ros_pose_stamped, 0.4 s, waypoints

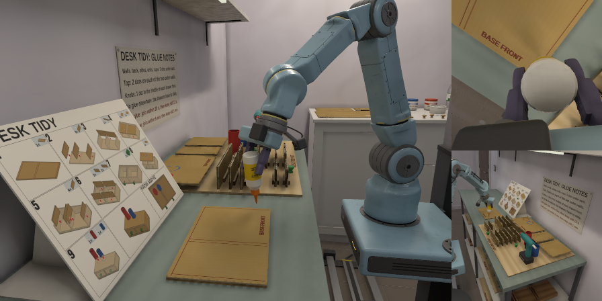R 440 296 976, 29 30 -91, 73 -68 1, 37. Base. Camera 381 976 1205, 18 -95 -26, -98 -18 -3
pose: {position: {x: 0.4402, y: 0.2961, z: 0.9763}, orientation: {x: -0.896, y: -0.391, z: -0.194, w: 0.081}}
gripper: {position: 0.0370}
base: {forward: 0.0000, left: 0.0000, turn_left: 0.000}

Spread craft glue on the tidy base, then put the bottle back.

pose: {position: {x: 0.4385, y: 0.2936, z: 0.9652}, orientation: {x: -0.895, y: -0.385, z: -0.206, w: 0.087}}
gripper: {position: 0.0332}
base: {forward: 0.0000, left: 0.0002, turn_left: 0.000}
